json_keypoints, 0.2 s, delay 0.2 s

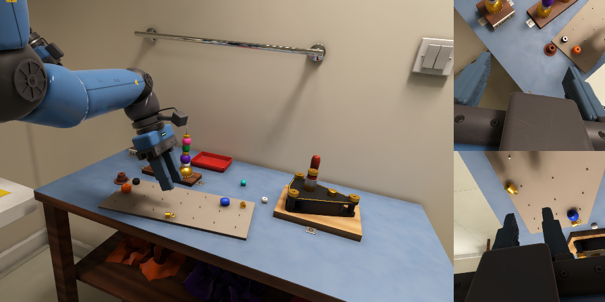R 424 -219 90, 5 -41 -91, 99 12 0, 33. L 464 120 239, 45 -45 -77, -70 -71 0, 94. Camera -67 -547 399, 86 35 -36, 41 -91 10
{"right": {"points": [417.6, -168.8, 198.9, 397.4, -221.8, 89.9, 449.6, -215.4, 89.8]}, "left": {"points": [409.7, 174.4, 331.1, 424.1, 79.6, 239.1, 504.2, 160.8, 238.7]}}

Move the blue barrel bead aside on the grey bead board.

{"right": {"points": [436.7, -199.0, 174.1, 437.2, -272.3, 75.6, 486.2, -253.3, 75.7]}, "left": {"points": [409.7, 174.3, 331.3, 424.1, 79.5, 239.3, 504.2, 160.6, 238.9]}}
